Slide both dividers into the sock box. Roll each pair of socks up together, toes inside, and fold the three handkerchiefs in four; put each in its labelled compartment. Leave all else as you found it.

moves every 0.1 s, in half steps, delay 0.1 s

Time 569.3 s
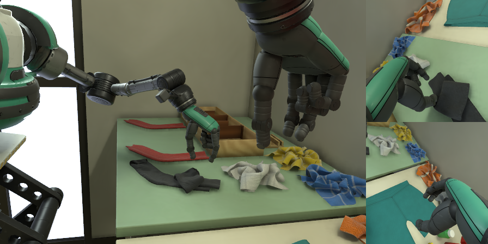C516 R532526335500600500578500562049t515515625i523579626m506579626r490540566l478539559e439490284 L520577437500600499406500533022t515479624i515428626m506456574r490460566l478461559e436544504

L562516464501484498500
L541512475500490500500
hold
L500502500500498497500
Le500496507
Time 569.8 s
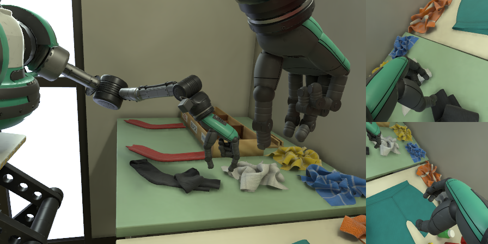C516 R533526334500600500578500562049t515515625i523579626m506579626r490540566l478539559e439490284 L531579430499600500403500524023t515479624i516427626m506456574r490460566l478461559e445545492

L499500502
hold
hold
hold
L499510504500500503500t500497500i499503500
L498524509501500506500t500494499i500506499
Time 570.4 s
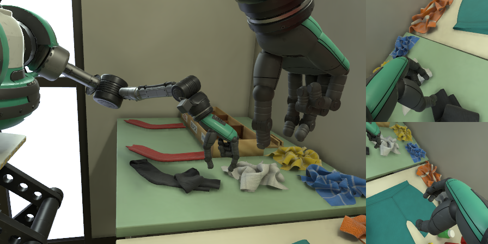C516 R532526335500600500578499562049t515515625i523579626m506579626r490540566l478539559e439490284 L531579430501600500403501523023t515479624i516427626m506456574r490460566l478461559e445544493

L498532509501500506500t500498500i500503500
L497532510501498506500t500496500i500505500
L497530510501498506500
L499530512501498506500t500496500
L500524507t500494499i500508498m500500499r500500499
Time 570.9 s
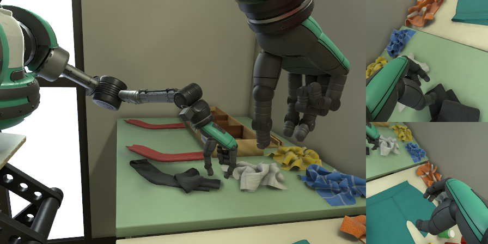C516 R532526335500600500578500562049t515515625i523579626m506579626r490540566l478539559e439490284 L530586433496600500403496522014t515474624i515433626m506456574r490460566l478461559e444546493

L499520502502500501500t500499500i500501500m500500501r500501500
L500516500m500500501r500501500
L500516500r500500501
hold
hold
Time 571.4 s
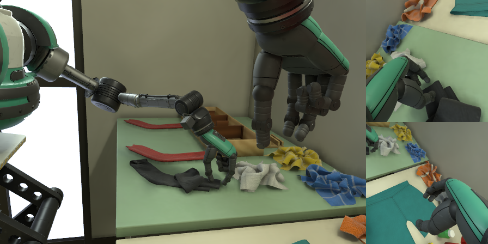C516 R532526335500600500578500562049t515515625i523579626m506579626r490540566l478539559e439490284 L530592434494600501403494522011t515471624i515435626m506456575r490460566l478461559e443547492

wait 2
L500502500
hold
L498502499
L498502499
hold
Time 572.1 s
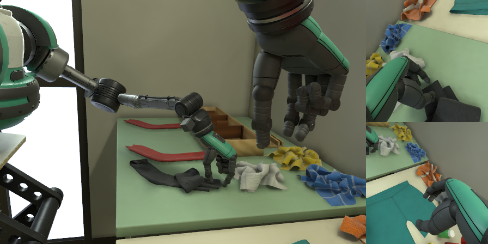C516 R532526335500600500578500562049t515515625i523579626m506579626r490540566l478539559e439490284 L530592434494600501403494522011t515472624i515435626m506456575r490460567l478461559e443547492

L500502500
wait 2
L499502502t500498500i500503499r500500499
L496502502t501494499i501507498m500500498r500500498l500500499
Lt501486497i502514496m500500497r500500497l501499498
L496500502t502478492i503521492m500500497r500500497l501499497
L496500502t503469485i505528485m500500497r500500497
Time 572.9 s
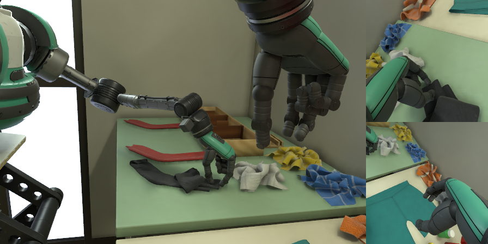C516 R532526335500600500578499562049t515515625i523579626m506579626r490540566l478539559e439490284 L530593434494600501403494522001t516466623i517443624m506456573r490460565l479461558e443547492

L494500501t503473487i505524487m500500497r500500497l500500498
Lt503474487m500500497r500500497l500500498
L496500499i504522487m500500497r500500497l500500498
L494502501t505476487i505524486m500500497r500499497l501499498
L494502501t506475487m500500497r500499497l500499498
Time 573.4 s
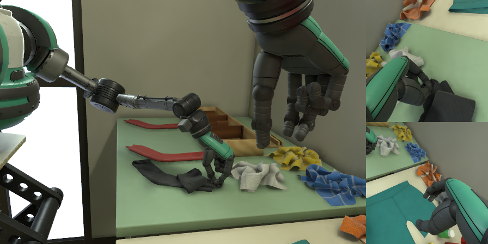C516 R532526335500600500578500562049t515515625i523579626m506579626r490540566l478539559e439490284 L529593434494600501403494522000t513456620i518450622m506456568r490460560l479460555e442548493

L496502502i505525486m500500497l500499498
Lt507474487i505525485m500500497r500499498l500499498
Li505526484m500499498
Lt508473486m500499498r500499499
Li506527484r499499499
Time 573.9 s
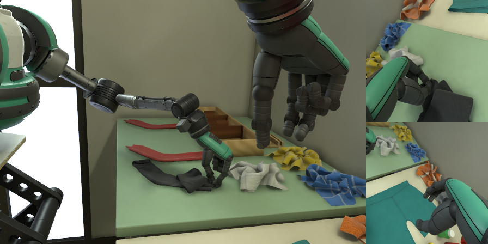C516 R532526335500600500578499562049t515515625i523579626m506579626r490540566l478539559e439490284 L528593434494600501403494522000t512456621i518450622m506455563r490458556l479458551e442548493

hold
Lt508473486r500499499
L497500500t508472485
L494486501i506527483
L490472503
L490458503t509472485
L489456502
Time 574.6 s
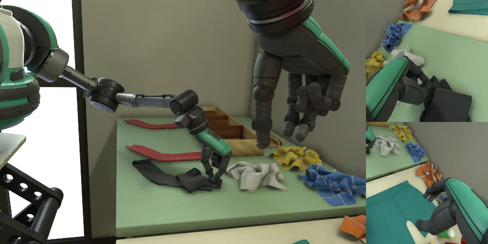C516 R532526335500600500578500562049t515515625i523579626m506579626r490540566l478539559e439490284 L527590435494600501403494522000t510456621i518452623m506455562r490457556l478458551e441548494

L489456502
L490466503t505502504i499497503m500501512r500503510l500503509
L496480502500500500500
L499494502t506508505i498490505
Lt509489496i502510495m500500501r500499501l501499500
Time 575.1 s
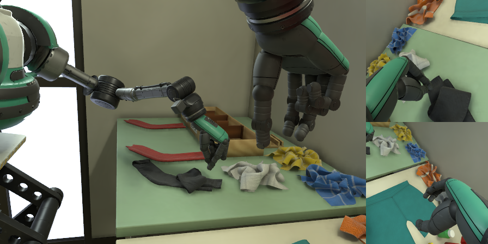C516 R532526335500600500578500562049t515515625i523579626m506579626r490540566l478539559e439490284 L525582435495600501403495522000t507452622i518455624m506456573r490460565l478461559e441545496

Lt509490496i502510495m500500497r500500497l501499497
Lt508496499i501503499m500500498r500500498l501500498
L503502500t507500500i501499501
L508506499t506504501i500494502m500501501r500500501l500500501
L511510498t506513502i499486503m500500502r500500502l500500502
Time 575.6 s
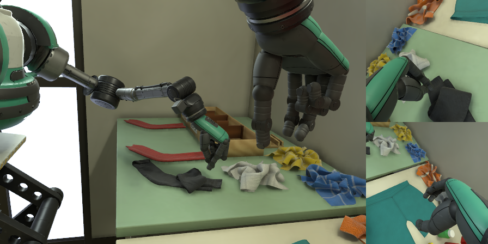C516 R532526335500600500578500562049t515515625i523579626m506579626r490540566l478539559e439490284 L525582435494600501403494522000t508451621i519457623m506456572r490460563l479461557e442545496

L511512498500498500500t505512503i499486503m500500502
L511512498r500500502
L512512497t504509503i500486504
L514510498t503507501i500487502
L513510500501498498500t501503500i499491501
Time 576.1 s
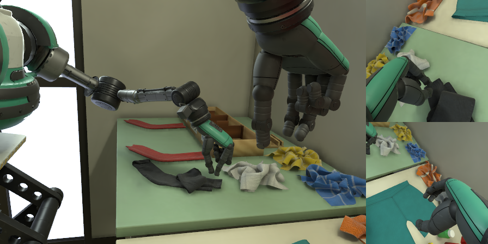C516 R532526335500600500578500562049t515515625i523579626m506579626r490540566l478539559e439490284 L528585434494600501402494521000t512463624i518446626m506456574r491460566l479461559e443546494

L511510498t501504500i499493499
L511512498t502508501i498489499
L508514499t501509501i498489499
L504518501i498493499
L500522500
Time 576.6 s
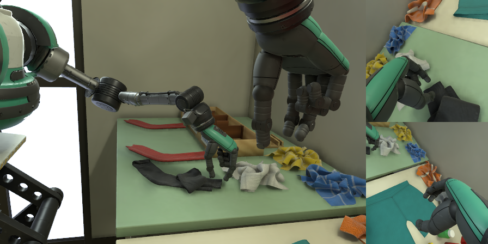C516 R532526335500600500578500562049t515515625i523579626m506579626r490540566l478539559e439490284 L531589434495600501402495521013t514473624i516433626m506456574r490460566l479461559e444546492

L498522499t501501500
L498516499
hold
hold
Lt501500500
hold
hold
L500502500
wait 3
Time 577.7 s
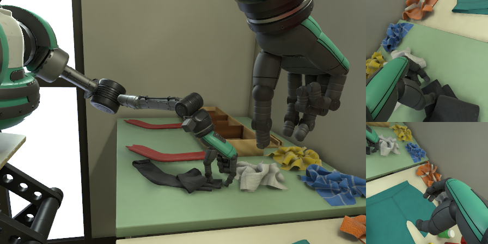C516 R532526335500600500578500562049t515515625i523579626m506579626r490540566l478539559e439490284 L531592434495600501402495520015t515474624i516432625m506456574r490460566l479461559e443548491

Lt501499500
hold
Lt502499500
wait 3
L500502500498500499500t501500500
Lt500496499i500504499m500500499r500500499
L497502500t500497500i500503500m499500500r499500500
L496502502t500498500i500501500
L496500502t500501501i499498501m500500501
L496502502t500497500i500504500
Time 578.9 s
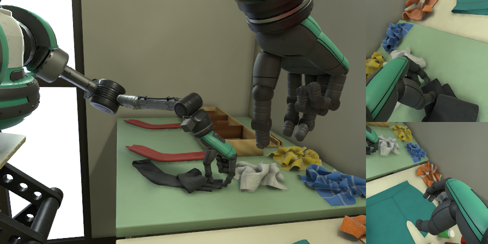C516 R532526335500600500578499562049t515515625i523579626m506579626r490540566l478539559e439490284 L530592434495600501402495521011t515472624i516435625m506456574r490460566l479461559e443548492

L494502501t500496500
Lt500496500i500506500
L496502502t500497500i500505500
L496502502t500497500i500505500
L496502502t500496500i501506500
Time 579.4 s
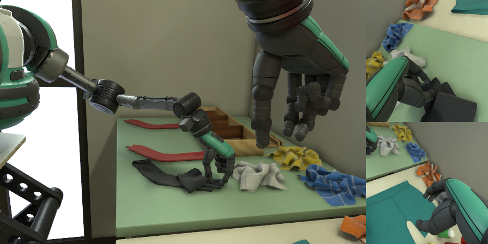C516 R532525335500600500578499562049t515515625i523579626m506579626r490540566l478539559e439490284 L529592434495600501402495521005t515468624i515440626m506456574r490460566l479461559e442548492

L496502502t500496500i501505500
L496502502t500496500i501506500
Lt500496500i501506499
Lt500495500i501506499
Lt500495500i501505499
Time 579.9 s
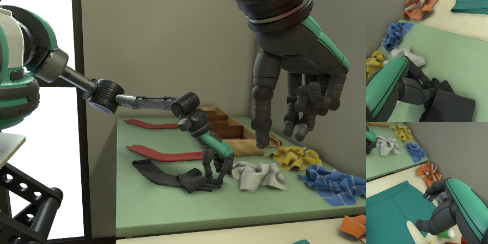C516 R532525335500600500578499562049t515515625i523579626m506579626r490540566l478539559e439490284 L529592435495600501402495520000t515464625i517448626m506456574r490460566l479461559e441548493

L500504500t499494500
Lt500494498i500505498m500500499
Lt500489496i501510496m500500497r500499498l500500498
Lt501487495i502512495r500500497
Lm500500497l501500497
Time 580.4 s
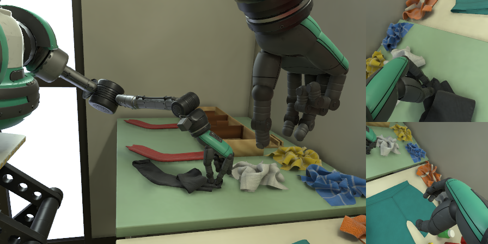C516 R532525335500600500578499562049t515515625i523579626m506579626r490540566l478539559e439490284 L529592434495600501402495520000t515463625i517449625m506456573r490460565l479461559e441548493

Lm500500497r500500497
Lm500500497r500500497l501499497
Lm500500497
Lm500500497r500499497l500500498
Lm500500497l500500498
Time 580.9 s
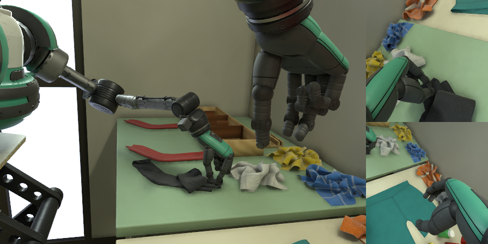C516 R532525335500600500578499562049t515515625i523579626m506579626r490540566l478539559e439490284 L529592435495600501402495520000t515463625i518449625m506456568r490460561l479460555e441548493

L497496500m500500497r500499497l500500498
L493482502m500500497l500499498
L490466503r500499498
L489458504m500499498l500499499
L488456503r500499499l500499499
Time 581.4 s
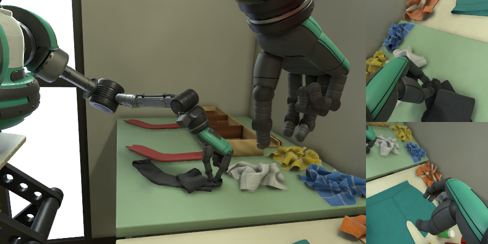C516 R533526335500600500578500562049t515515625i523579626m506579626r490540566l478539559e439490284 L528589435495600501402495520000t515463625i518449625m506456564r490459557l478459552e441548494

L488456503r500499499
L492464501r500498499
L494480501
hold
hold
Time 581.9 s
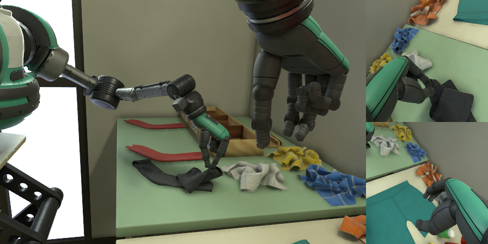C516 R532526335500600500578499562049t515515625i523579626m506579626r490540566l478539559e439490284 L525580435496600501402495521000t515463625i518449625m506455563r490457556l478458551e441546496

hold
hold
hold
L500500500
hold
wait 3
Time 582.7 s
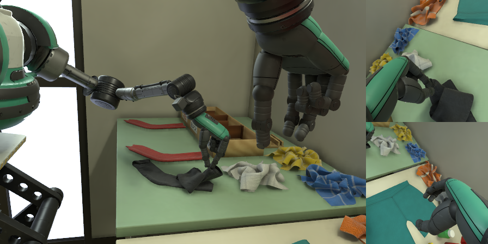C516 R532526335500600500578500562049t515515625i523579626m506579626r490540566l478539559e439490284 L525580435495600501402495521000t515463625i518449625m506455563r490457556l478458551e441546496

hold
hold
hold
hold
hold
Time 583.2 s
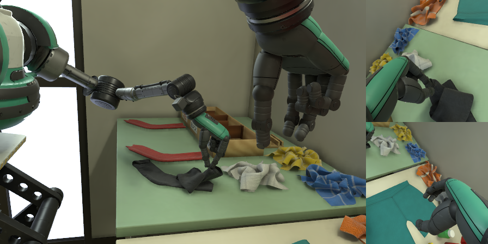C516 R532526335500600500578500562049t515515625i523579626m506579626r490540566l478539559e439490284 L525580435495600501402495521000t515463625i518449625m506455563r490457556l478458551e441546496

hold
hold
hold
hold
hold
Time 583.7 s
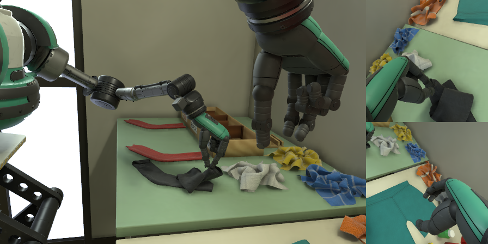C516 R532526335500600500578500562049t515515625i523579626m506579626r490540566l478539559e439490284 L525580435495600501402495521000t515463625i518449625m506455563r490457556l478458551e441546496

hold
L490476503
L479452505500500503500
L474436505500502503500
L472438504501502506500
L474438505501502506500
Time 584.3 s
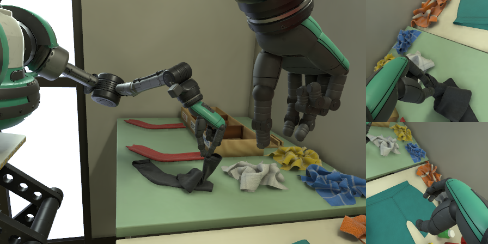C516 R532526335500600500578499562049t515515625i523579626m506579626r490540566l478539559e439490284 L521571436494600501402494521000t515463625i518449625m506455563r490457556l478458551e441544498

L474438505501502506500
L474438505502504504500e509470512
L474438505501504506500
L475440507501504506500
L475444507501504506500
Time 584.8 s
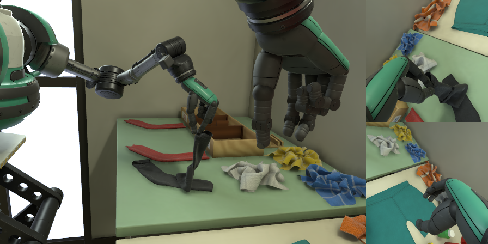C516 R532526335500600500578499562049t515515625i523579626m506579626r490540566l478539559e439490284 L515556437490600502403490523000t515463625i518449625m506455563r490457556l478458551e443538501

L478446506502504504500
L478444506502504504500
L478444506502506504500
L478444506501506506500
L478446506501506506500
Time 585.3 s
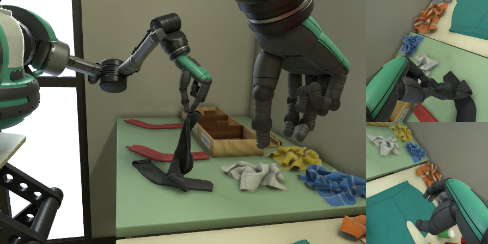C516 R532526335500600500578500562049t515515625i523579626m506579626r490540566l478539559e439490284 L509542439487599504405487527000t515463625i518449625m506455563r490457556l478458551e445532502

L478444506501504506500
L478444506502504504500e508460509
L478446506502504504500e505448516
L474458508502504504500e496448522
L473468510501504506500e489458524
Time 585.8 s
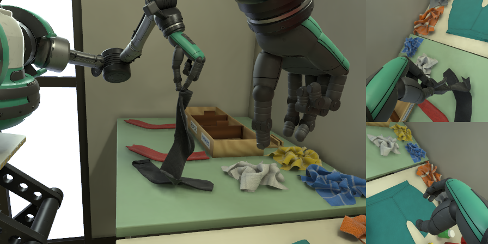C516 R532526335500600500578500562049t515515625i523579626m506579626r490540566l478539559e439490284 L503529441484599505406483531000t515463625i518449625m506455563r490457556l478458551e447523504

L472474511e485460527
L470478510500502503500e485464524
L470478510502502504500e486472519
L472476511502504504500e485472517
L472476511501504506500e484470518
